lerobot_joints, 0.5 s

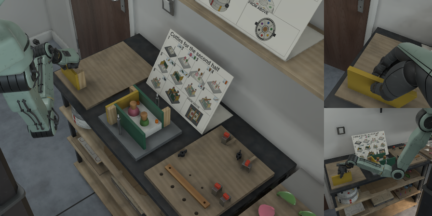R joints -49 14 97 -24 -77 66, 526 420 101, 7 33 -94, 98 -21 0, 6, tips 19 44 148, 30 68 150, 8 69 149, -13 48 73. Torso joints 764. Camera -315 -942 1434, 51 46 -73, 67 -75 0
{"j1.pos": -49.1, "j2.pos": 13.9, "j3.pos": 97.1, "j4.pos": -24.1, "j5.pos": -77.1, "j6.pos": 66.3, "grip.pos": 5, "thumb_x.pos": 19.2, "thumb_y.pos": 43.6, "thumb_z.pos": 148.2, "index_x.pos": 30.0, "index_y.pos": 68.3, "index_z.pos": 149.9, "middle_x.pos": 7.9, "middle_y.pos": 68.8, "middle_z.pos": 149.3, "ring_x.pos": -13.3, "ring_y.pos": 48.4, "ring_z.pos": 73.3, "t1.pos": 764.4}

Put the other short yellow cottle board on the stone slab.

{"j1.pos": -49.1, "j2.pos": 15.4, "j3.pos": 101.4, "j4.pos": -23.7, "j5.pos": -82.5, "j6.pos": 64.0, "grip.pos": 0, "thumb_x.pos": 23.4, "thumb_y.pos": 73.3, "thumb_z.pos": 135.5, "index_x.pos": 27.7, "index_y.pos": 53.7, "index_z.pos": 144.1, "middle_x.pos": 7.1, "middle_y.pos": 54.9, "middle_z.pos": 142.6, "ring_x.pos": -13.3, "ring_y.pos": 49.8, "ring_z.pos": 68.8, "t1.pos": 764.5}
